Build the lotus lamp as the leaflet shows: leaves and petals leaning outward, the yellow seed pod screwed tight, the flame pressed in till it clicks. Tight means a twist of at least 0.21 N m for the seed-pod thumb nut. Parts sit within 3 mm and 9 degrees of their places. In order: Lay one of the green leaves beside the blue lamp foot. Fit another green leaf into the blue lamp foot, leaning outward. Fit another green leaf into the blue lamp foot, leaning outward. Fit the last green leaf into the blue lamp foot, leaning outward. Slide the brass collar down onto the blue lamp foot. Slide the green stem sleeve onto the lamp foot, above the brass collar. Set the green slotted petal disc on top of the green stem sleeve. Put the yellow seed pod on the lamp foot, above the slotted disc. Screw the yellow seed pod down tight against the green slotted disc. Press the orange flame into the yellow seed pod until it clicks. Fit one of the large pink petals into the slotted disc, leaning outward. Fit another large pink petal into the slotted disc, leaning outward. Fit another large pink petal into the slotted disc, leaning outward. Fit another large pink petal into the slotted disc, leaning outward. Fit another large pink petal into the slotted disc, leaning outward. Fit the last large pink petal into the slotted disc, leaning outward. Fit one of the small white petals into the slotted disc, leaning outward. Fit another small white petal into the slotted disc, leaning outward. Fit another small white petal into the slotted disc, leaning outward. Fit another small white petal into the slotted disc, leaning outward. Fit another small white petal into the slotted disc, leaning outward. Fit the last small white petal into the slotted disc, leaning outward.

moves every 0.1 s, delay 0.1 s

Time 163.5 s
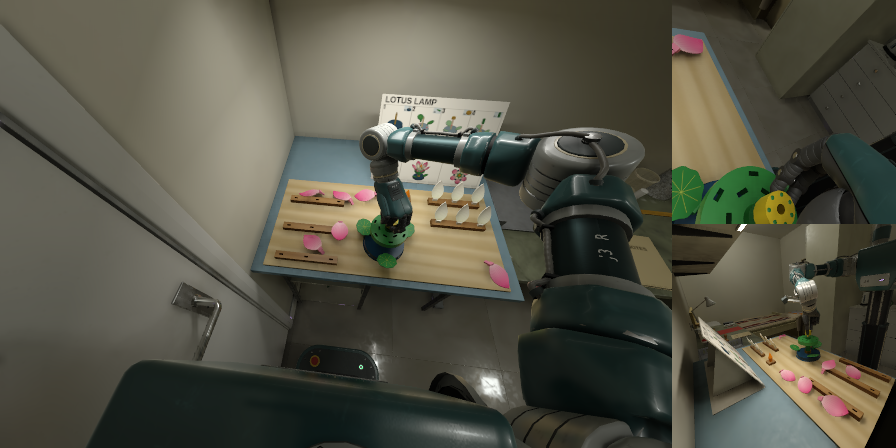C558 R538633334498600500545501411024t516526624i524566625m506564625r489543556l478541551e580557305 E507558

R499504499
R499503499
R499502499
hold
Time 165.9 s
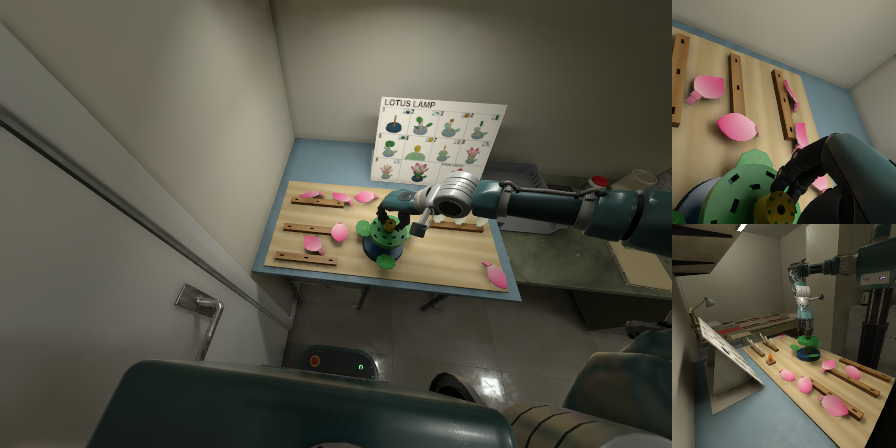C558 R538637336503600501428501569024t514526624i523566625m506563625r489543556l478541551e613552274 E507558

R499501498500537500500e499519501
R499501498501542500500
R499501498501550500500e485521520
R499501498500555500500
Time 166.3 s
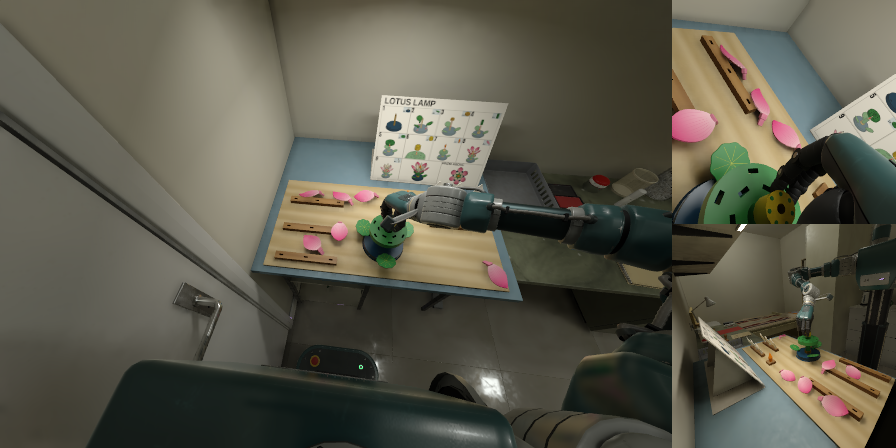C558 R538636335503600499473501596024t515526624i523567625m506564625r489543556l478541551e612559274 E507558

R498501498500556500500e470520535
R498501498500557499500
R499501498500557499500e463521533
R499502498499557499500e464514530
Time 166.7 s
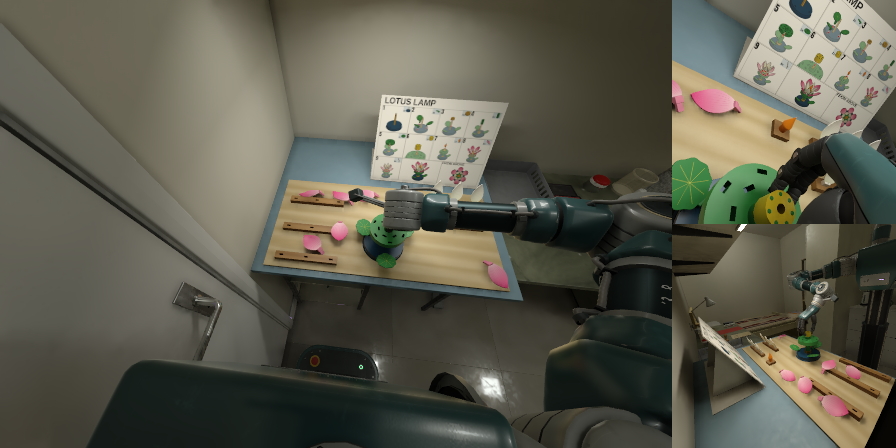C558 R538636335501600498552501586024t515526624i523566625m506563625r489543556l478541551e601568288 E507558

R498502498499556499500e464499530
R498501498499556499500e466483529
R498501498500556499500e469473526
R498501499500542499500e478480517
